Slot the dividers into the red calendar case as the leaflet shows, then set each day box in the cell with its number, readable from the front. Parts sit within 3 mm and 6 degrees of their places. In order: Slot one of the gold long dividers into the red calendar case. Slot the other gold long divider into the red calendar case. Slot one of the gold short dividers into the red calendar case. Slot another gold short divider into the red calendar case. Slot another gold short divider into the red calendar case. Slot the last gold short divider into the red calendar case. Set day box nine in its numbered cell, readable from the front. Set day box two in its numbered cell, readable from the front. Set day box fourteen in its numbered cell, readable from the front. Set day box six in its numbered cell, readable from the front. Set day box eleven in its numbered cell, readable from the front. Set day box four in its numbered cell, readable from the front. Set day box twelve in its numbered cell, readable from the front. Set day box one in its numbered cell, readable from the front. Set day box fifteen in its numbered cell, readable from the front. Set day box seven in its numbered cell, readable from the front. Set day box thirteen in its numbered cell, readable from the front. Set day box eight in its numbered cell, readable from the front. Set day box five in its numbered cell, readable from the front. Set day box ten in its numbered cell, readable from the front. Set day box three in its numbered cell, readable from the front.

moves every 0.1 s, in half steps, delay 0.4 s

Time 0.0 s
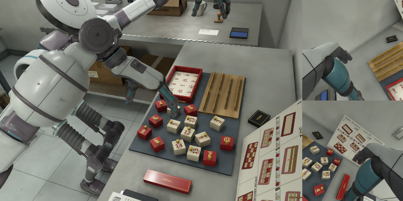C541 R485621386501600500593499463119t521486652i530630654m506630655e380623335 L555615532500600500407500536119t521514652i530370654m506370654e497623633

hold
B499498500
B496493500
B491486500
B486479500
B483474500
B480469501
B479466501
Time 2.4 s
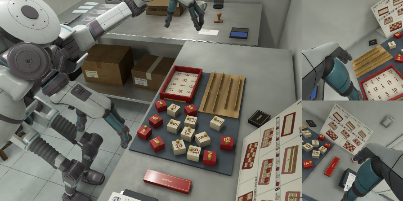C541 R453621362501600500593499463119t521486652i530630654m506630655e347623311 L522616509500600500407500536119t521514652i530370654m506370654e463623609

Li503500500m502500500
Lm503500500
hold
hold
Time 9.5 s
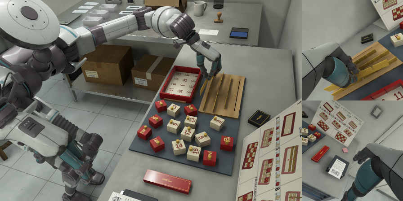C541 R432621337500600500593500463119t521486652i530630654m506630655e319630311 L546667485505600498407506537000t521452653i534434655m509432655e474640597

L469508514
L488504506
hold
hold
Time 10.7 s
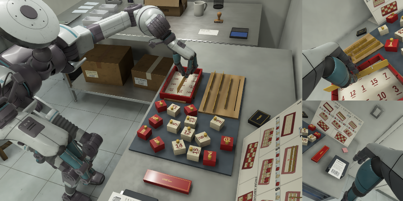C541 R433621337500600500593500463119t521486652i530630654m506630655e319629311 L524670494506600498407507537000t522452653i534434655m509432654e461640613

L505508498499488497500
L505508498499486497500
L503506499501488498500
L501506498503494499500
L500504500503500499500
L497502501503502499500
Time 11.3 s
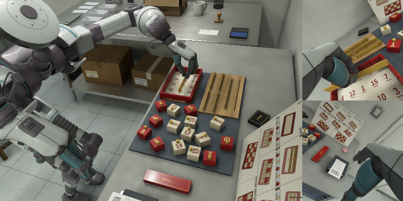C541 R433621337500600500593500463119t521486652i530630654m506630655e319629311 L525671494507600498405508531000t522452653i534434655m509432654e462641612

L495502502503504499500
hold
L497502501500504500500
L495502502500506500500
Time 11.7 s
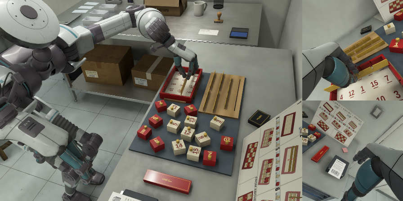C541 R433621337500600500593500463119t521486652i530630654m506630655e319629311 L525672494508600499404508528000t522452653i534434655m509432654e463641611

L497502501500502500500
L500504500497494501500
L503504499497492501500
L501502498499496502500
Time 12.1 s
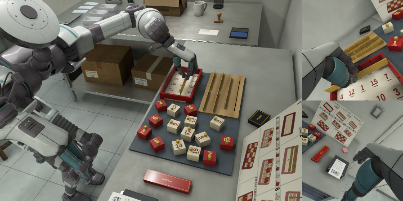C541 R433621337500600500593500463119t521486652i530630654m506630655e319629311 L524672494509600500405508530000t522452653i534434655m509432654e462641612

hold
L500500500
hold
L502502501498500499500
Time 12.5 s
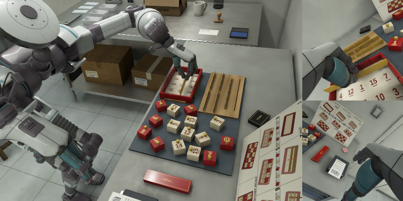C541 R433621337500600500593500463119t521486652i530630654m506630655e319629311 L524673494508600499404508528000t522452653i534434655m509432654e462642612

L500504500496502500500
L500504500495504502500
L502502501
L503502499497502501500
L504502497498502499500
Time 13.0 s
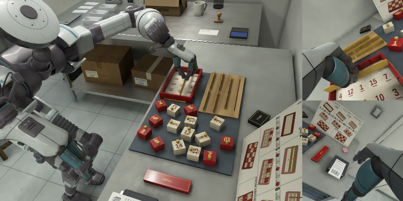C541 R433621337500600500593500463119t521486652i530630654m506630655e319629311 L524673494508600498404508528000t522452653i534434655m509432654e462642612

L504502497498504499500
L504502500497504501500i498505498m500502499
L502502501
L499502502497498501500
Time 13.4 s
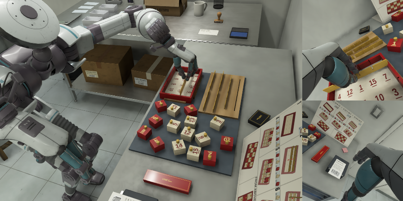C541 R433621337500600500593500463119t521486652i530630654m506630655e319629311 L525674494507600496405508530000t522452653i534434655m509433654e461642613

L496504503498496499500
hold
hold
hold
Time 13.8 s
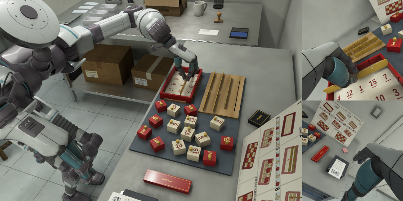C541 R433621337500600500593500463119t521486652i530630654m506630655e319629311 L525674493506600494405508532000t522452653i534434655m509432654e460642614

L500502500t502489496i499506497m500504498
L498506499502500496500t503486495i498508497m500506497
L498510499
L498510499
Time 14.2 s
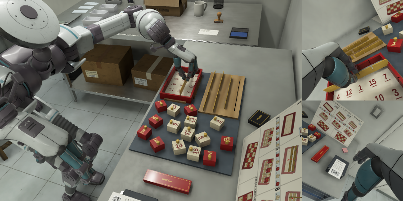C541 R433621337500600500593500463119t521486652i530630654m506630655e319629311 L525675494507600494405509530000t522452653i533434655m509432654e460643614

L500510500
L500510500
L500510500
L500510500
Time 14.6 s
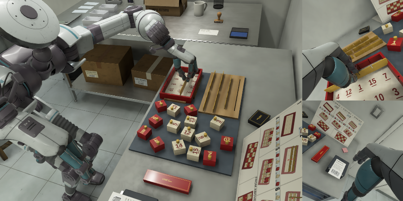C541 R433621337500600500593500463119t521486652i530630654m506630655e319629311 L525676494509599494405510530000t522451653i533434655m509432654e459643614

L500510500
L500510500
L500510500
L500510500
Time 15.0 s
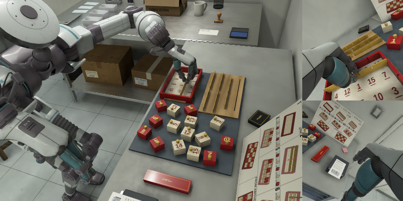C541 R433621337500600500593500463119t521486652i530630654m506630655e319629311 L525678494509599494405510530000t522451653i533434655m509432654e459644614

L500508500
hold
L500502500
hold
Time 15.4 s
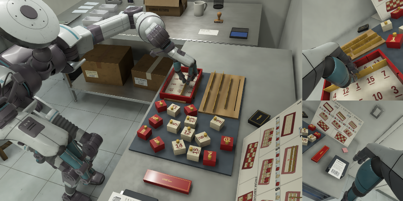C541 R433621337500600500593500463119t521486652i530630654m506630655e319629311 L525680494509599494405510530000t522451653i533434655m509432654e459644615

hold
Lt501493498i499504499m499503499
Lt499500500i500501500m500501500
Lt500501500i500499500m500499500
hold
Lt501500500i500499500m500499500
Lt500501500i500499500m500498500
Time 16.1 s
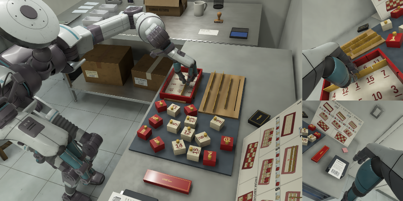C541 R432621337500600500593500463119t521486652i530630654m506630655e319629311 L525681494509599494405510530000t522451653i533434655m509432654e459645615

Lt500505500i500493500m500495500
Lt500508500i500490500m500493500
Lt500506500i500493499m500496500
Lt500502500i500498499
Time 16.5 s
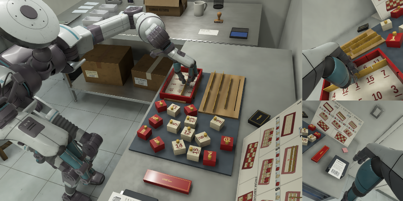C541 R433621337500600500593500463119t521486652i530630654m506630655e319629311 L525681494509599494405510530001t522453653i533432655m509431654e459645615

hold
hold
L500496500
L500490500
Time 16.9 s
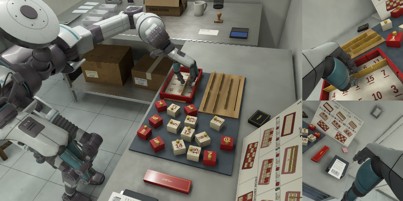C541 R433621337500600500593500463119t521486652i530630654m506630655e319629311 L525681494509599494405510530014t522459653i533424654m509425654e459645615

L500474500e503486499
L502454501e504478497
L511446496
L528454487
L552474476503502504500
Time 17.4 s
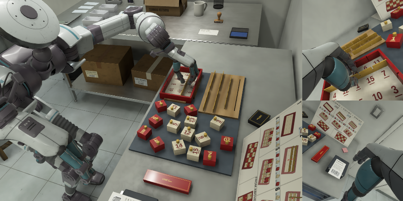C541 R433621337500600500593500463119t521486652i530630654m506630655e319629311 L525680494508599494405510530014t522459653i533425654m509425654e459644615

L579488465503504504500
L597498456505504504500e557502437
L607504454505504504500e560496427
L610508451503506504500e559500420
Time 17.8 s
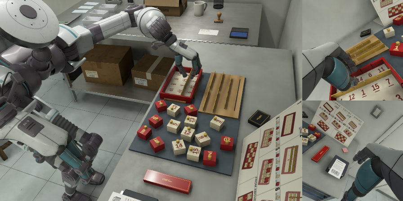C541 R432621337500600500593500463119t521486652i530630654m506630655e319629311 L528670492508599494405510530014t522459653i533425654m509425654e461641612

L610518451503506504500e552506421
L599528457503504504500e545510424
L584526463502504501500e536506435
L560518473502502501500
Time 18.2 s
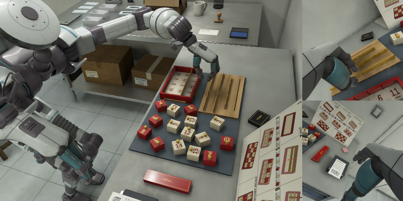C541 R433622337500600500593500463119t521486652i530630654m506630655e319630311 L549670483503600497406504534014t522459653i533425654m509425654e473641599

L534506485
L513502495
hold
hold
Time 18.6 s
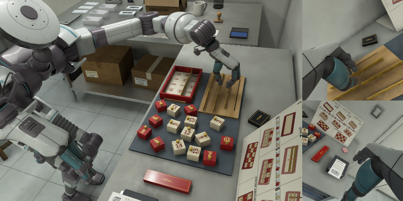C541 R433622337500600500593500463119t521486652i530630654m506630655e319629311 L569675474499600499407499537014t522459653i533425654m509425654e484642580

L500500500
hold
L500504500
L500512500501502498500
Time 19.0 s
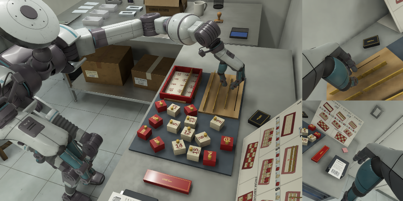C541 R433621337500600500593500463119t521486652i530630654m506630655e319629311 L571675473500600499407500537014t522459653i533425654m509425654e485642579

L500522500
L500528500
L502528501
L502520501
L500512500
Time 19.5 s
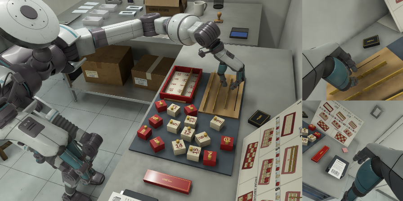C541 R433621337500600500593500463119t521486652i530630654m506630655e319629311 L571676473500600500407500537014t522459653i533425654m509425654e485643579

hold
hold
Lt500499500i500501500m500502500
Lt500495500i500504500m500505500
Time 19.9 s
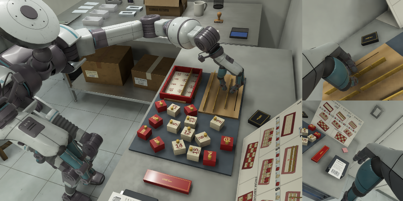C541 R433621337500600500593500463119t521486652i530630654m506630655e319629311 L571681473501600500407501538014t522459653i533425654m509425654e484645580

hold
Lt500496500i500504500m500505500
Lt500496500i500504500m500505500
Li500504500m500505500
Lt500496500i500505500m500504500
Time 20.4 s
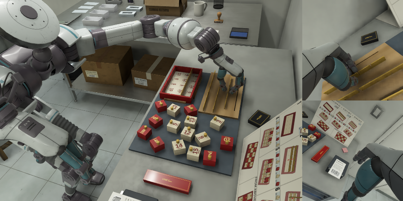C541 R433621337500600500593500463119t521486652i530630654m506630655e319629311 L571682473501600500407501538008t522456653i533427654m509428654e484646580

L500502500t500501500i500505500m499500500
Lt500497499i500500499m499502499
Lt500493498i499501499m499504498
Lt501492497
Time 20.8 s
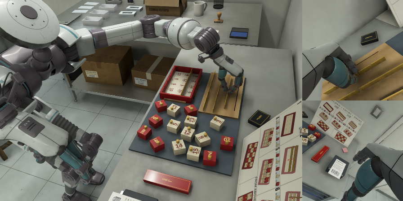C541 R433621337500600500593500463119t521486652i530630654m506630655e319629311 L571682473501600500407501538001t522453653i533431655m509433655e484646580

Li499502499
Li500503499
hold
hold
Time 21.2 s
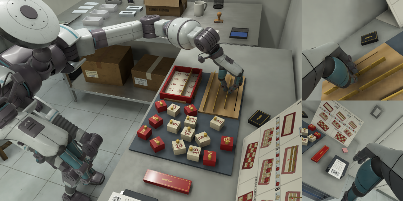C541 R433621337500600500593500463119t521486652i530630654m506630655e319629311 L571682473501600500407501538000t522453653i533433654m509434655e484646580

L499494502
L499484502
L500462500
L496444500e500472500
L482438505
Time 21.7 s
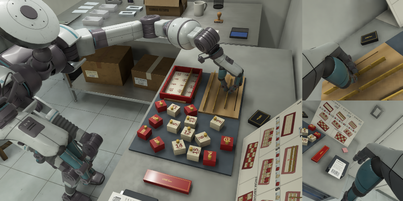C541 R433621337500600500593500463119t521486652i530630654m506630655e319629311 L571682473501600500407501538000t522452653i534433654m509434655e484646580

L464446514
L440470527498500499500
L418488536499500497500
L400500545501500498500e454498578
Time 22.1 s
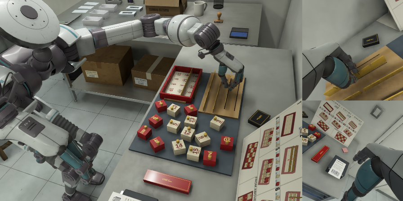C541 R433621337500600500593500463119t521486652i530630654m506630655e319629311 L571675474501600500407501538000t522452653i534433654m509434655e484643579

L391498547499500497500e448494579
L386498547499500497500e445496578
L387502545501500498500e445502573
L391506547501500498500e439496571
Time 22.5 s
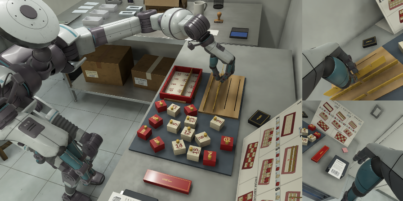C541 R433622337500600501593500463119t521486652i530630654m506630655e319629311 L559668478502600499407502538000t522452653i534433654m509434655e480641588

L394512544501500498500
L408510540t500494498
L425514531
L456508519
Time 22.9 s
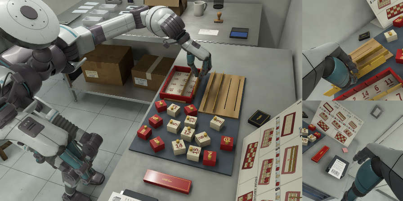C541 R432621337500600500593500463119t521486652i530630654m506630655e319630311 L536668488506600499407506537000t522452653i534433654m509434655e468640605

L479504507
L494502504
hold
L500500500
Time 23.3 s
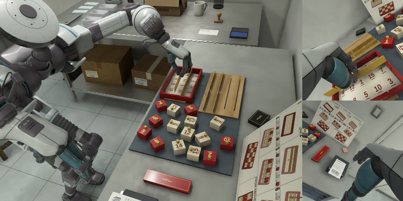C541 R432621337500600500593500463119t521486652i530630654m506630655e318629312 L517670497508600499408508537000t522452653i534433654m509434655e457640617

hold
hold
L501504498501500498500
L503506499500502496500
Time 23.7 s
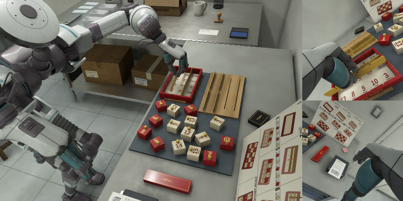C541 R433621337500600500593500463119t521486652i530630654m506630655e319629312 L514670498507600499408507537000t522452653i534433654m509434655e455640618

L503508499500502496500
L503508499502502496500
L501508498504500497500
L499506497504500497500
L496502498504502497500
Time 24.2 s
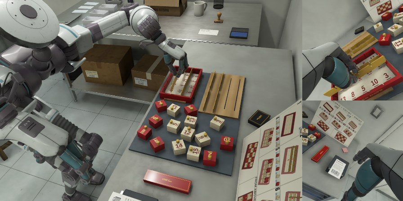C541 R433621337500600500593500463119t521486652i530630654m506630655e318629312 L514671497508600499408508538000t522452653i534433654m509434655e455640618

L496500500503504499500
L495502502500504500500
L496502503500504500500
L496502503501504498500
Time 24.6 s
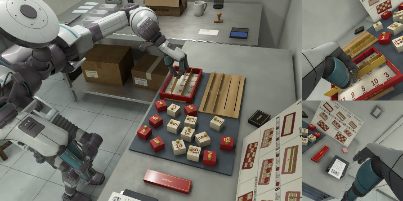C541 R433621337500600500593500463119t521486652i530630654m506630655e319629312 L515672497511599501408509538000t522452653i534433654m509434655e456641618

L497502501501504498500
L498504499499498502500
L503504499496492503500
hold
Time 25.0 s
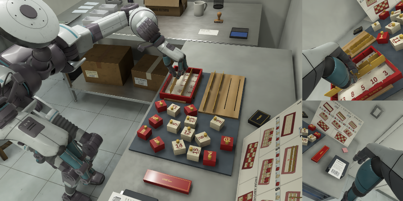C541 R433621337500600500593500463119t521486652i530630654m506630655e318629312 L514673498511599502410510541000t522452653i534433654m509434655e455641619

hold
hold
hold
L500502500497500501500
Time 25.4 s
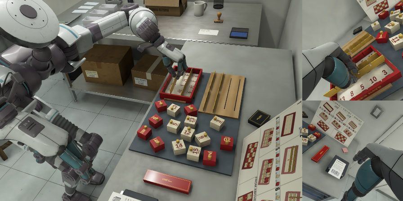C541 R433621337500600500593500463119t521486652i530630654m506630655e318629312 L513673497511599501409510540000t522452653i534433654m509434654e455641619

L500504500494502499500
L502504501
L502504501497502501500
L503502499497502501500
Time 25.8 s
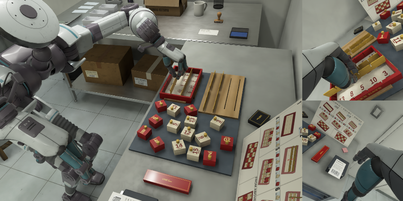C541 R433621337500600500593500463119t521486652i530630654m506630655e318629312 L514673497511599500409510539000t522452653i534433654m509434655e455641619

L503502499497504501500
L503500499t500494499i499504499
L503502499
L500502500497500501500
